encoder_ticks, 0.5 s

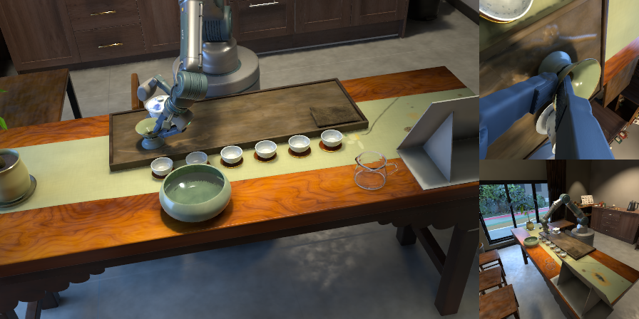R joints 34 36 100 -36 67 -134, 363 -390 58, -53 -29 -79, -68 -41 61, 5. Torso joints 47. Base. Camera 1690 -800 977, -70 36 -61, 50 86 -6
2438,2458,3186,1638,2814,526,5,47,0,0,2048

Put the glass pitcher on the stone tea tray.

2438,2459,3184,1639,2815,525,26,47,0,0,2048
